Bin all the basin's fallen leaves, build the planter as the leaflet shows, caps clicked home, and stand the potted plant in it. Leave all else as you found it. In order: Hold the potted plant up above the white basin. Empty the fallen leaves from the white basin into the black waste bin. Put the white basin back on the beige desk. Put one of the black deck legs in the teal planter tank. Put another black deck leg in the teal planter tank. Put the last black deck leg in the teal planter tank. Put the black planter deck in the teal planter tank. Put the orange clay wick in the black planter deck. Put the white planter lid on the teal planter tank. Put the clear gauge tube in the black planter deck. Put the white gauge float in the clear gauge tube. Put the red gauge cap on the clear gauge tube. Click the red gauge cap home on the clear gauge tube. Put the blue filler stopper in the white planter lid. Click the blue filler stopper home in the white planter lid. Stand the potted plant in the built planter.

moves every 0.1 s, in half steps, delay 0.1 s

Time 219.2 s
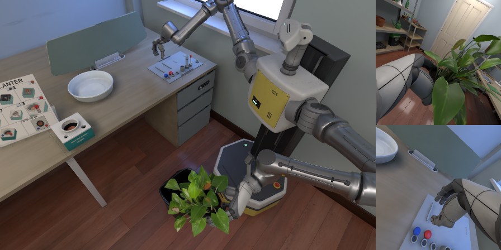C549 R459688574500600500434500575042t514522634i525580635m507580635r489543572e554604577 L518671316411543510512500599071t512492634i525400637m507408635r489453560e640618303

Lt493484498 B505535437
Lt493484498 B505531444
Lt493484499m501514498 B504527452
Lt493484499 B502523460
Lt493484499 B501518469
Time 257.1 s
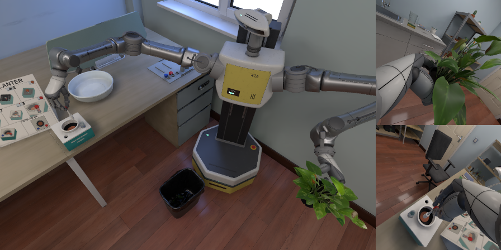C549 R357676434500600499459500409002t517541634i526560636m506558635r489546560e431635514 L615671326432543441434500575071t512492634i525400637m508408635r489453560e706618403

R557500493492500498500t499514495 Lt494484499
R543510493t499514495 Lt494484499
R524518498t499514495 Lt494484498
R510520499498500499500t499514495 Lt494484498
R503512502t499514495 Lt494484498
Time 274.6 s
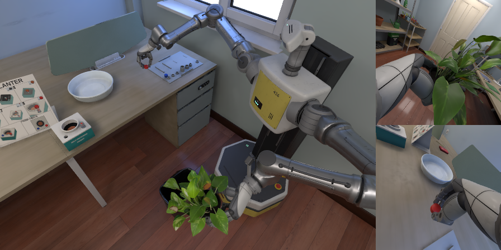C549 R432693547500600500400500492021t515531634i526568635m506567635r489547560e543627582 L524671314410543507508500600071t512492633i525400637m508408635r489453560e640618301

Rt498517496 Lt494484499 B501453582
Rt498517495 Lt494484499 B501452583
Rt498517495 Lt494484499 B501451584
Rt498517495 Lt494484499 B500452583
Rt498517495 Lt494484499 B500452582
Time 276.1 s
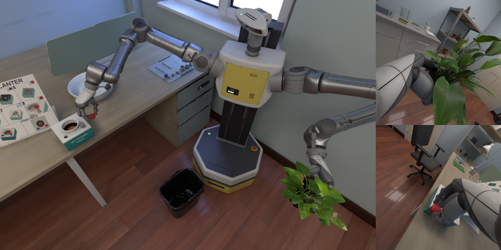C549 R381693435500600500432500427021t515530634i526568635m506567635r489547560e438627534 L606671325429543445439500579071t512492634i525400637m508408635r489453560e701618396

Rt497517495 Lt494484499
Rt497517495m501495498 Lt494484498
Rt497517495 Lt494484498
Rt497517495 Lt494484498
Rt497517495 Lt494484499
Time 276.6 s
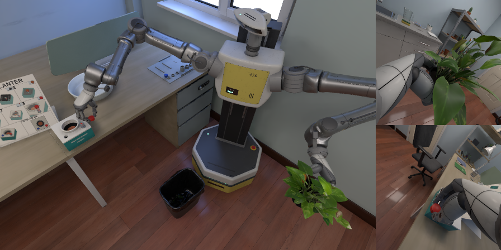C549 R381693433500600500432500426021t515530634i526568635m507567635r489547560e436627532 L607671326430543444438500578071t512492634i525400637m508408635r489453560e701618399

Rt497517494i498489496 Lt494484499
Rt497518494 Lt494484499
Rt497518494m499494498 Lt494484499
Rt497518495 Lt494484499
Rt497518495 Lt494484499
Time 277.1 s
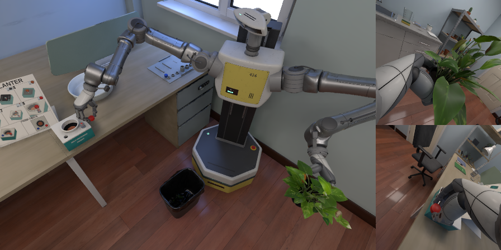C549 R381693433500600500432500426021t515530634i526568635m507567635r489547560e436627532 L607671326430543444438500578071t512492634i525400637m508408635r489453560e701618399

Rt497518495 Lt494484499
R495498502499500506500t497518495 Lt494484498
R487500500497502514500t496518495 Lt494484498
R476502499495502522500t496518495 Lt494484498
R469504500494502529500t496518495 Lt494484499
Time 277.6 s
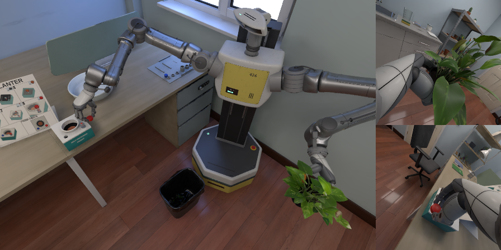C549 R379693433493600499432495427021t515530634i526568635m507567635r489547560e436627532 L607671326430543444438500578071t512492634i525400637m508408635r489453560e701618399

R467504499493502530500t497520494i498488496m500494498 Lt494484499
R470504498493502530500t497520494 Lt494484499
R479504498494502524500t496520494 Lt494484499
R487502500496500516500t496520494 Lt494484499
R493500501498500508500t496520494 Lt494484499
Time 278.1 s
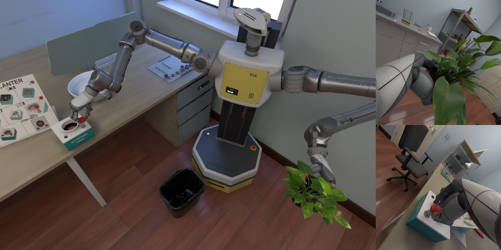C549 R370694432470595495434475429021t515530634i526568635m507567635r489547560e436629532 L607671326430543444438500578071t512492634i525400637m508408635r489453560e701618399

Rt496520494 Lt494484499
Rt496520494 Lt494484499
Rt496520494 Lt494484498
Rt496520494 Lt494484498
Rt496520494 Lt494484498
Rt496520494 Lt494484499
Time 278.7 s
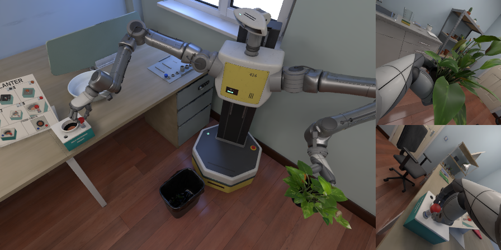C549 R369695432468595494435474429021t515530634i526568635m507567635r489547560e435630532 L607671326430543444438500578071t512492634i525400637m508408635r489453560e701618399

Rt496520494 Lt494484499
Rt496520494 Lt494484499
Rt496520494 Lt494484499
Rt496520494 Lt494484499
R503504504499500506500t496520494 Lt494484499
R505512503499500511500t495520494 Lt494484499
R505516503t495520494i498487496 Lt494484498
R504510502t495520494 Lt494484498
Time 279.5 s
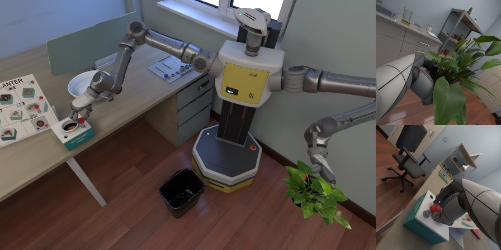C549 R369696432464593494436471429021t515530634i526568635m507567635r489547560e435631532 L607671326430543444438500578071t512492634i525400637m508408635r489453560e701618399

R504506502t495520494 Lt494484498
R504502502t495520494 Lt494484499
R501500503t495520494 Lt494484499
R497498501t495520494 Lt494484499
R496498500t495520494 Lt494484499
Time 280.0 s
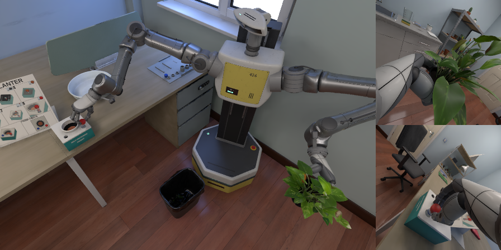C549 R369698432464593494436470429021t515530634i526568635m507567635r489547560e435632532 L607671326430543444438500578071t512492634i525400637m508408635r489453560e701618399

R494498499t495520494 Lt494484499
R493496501t495520494 Lt494484499
R493496501499500497500t495520494 Lt494484499
R493496501501500489500t495520494 Lt494484498
R493498501503500481500t495520494 Lt494484498
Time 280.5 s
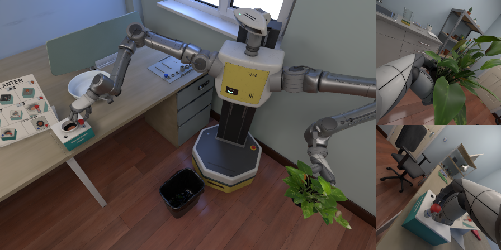C549 R367698431465593494436471429021t515530634i526568635m507567635r489547560e434634532 L607671326430543444438500578071t512492634i525400637m508408635r489453560e701618399

R493498501506502476500t495520494 Lt494484498
R495498502505502473500t495520494 Lt494484499
R495500502505500473500t495520494 Lt494484499
R495500502505500473500t495520494 Lt494484499
R498500499506500476500t495520494 Lt494484499
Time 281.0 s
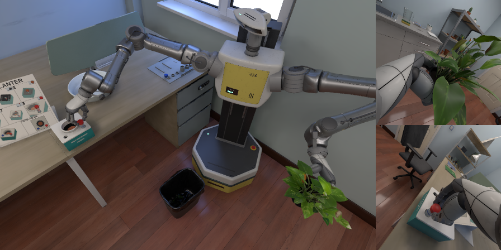C549 R366699431485599497431488429021t515530634i526567635m507567635r489547560e433636528 L607671326430543444438500578071t512492634i525400637m508408635r489453560e701618399

R502500501504500479500t494520494 Lt494484499
R506500501502500487500t494520494 Lt494484499
Rt494520494 Lt494484499
R505498503t494520494 Lt494484499
Rt494520494 Lt494484498
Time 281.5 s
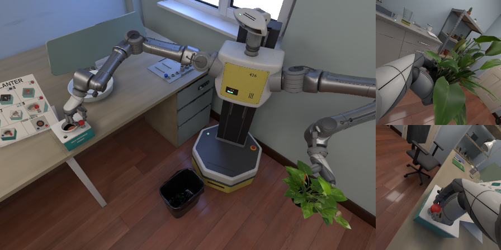C549 R366699431501600500430500428021t515530634i526568635m507567635r489547560e431639525 L607671326430543444438500578071t512492634i525400637m508408635r489453560e701618399

Rt494520494 Lt494484498
Rt494520494 Lt494484498
Rt495516495i498490496m500495498 Lt494484499
Rt498506499i499496499m500498500 Lt494484499
Rt500499500i500501500m500501500 Lt494484499
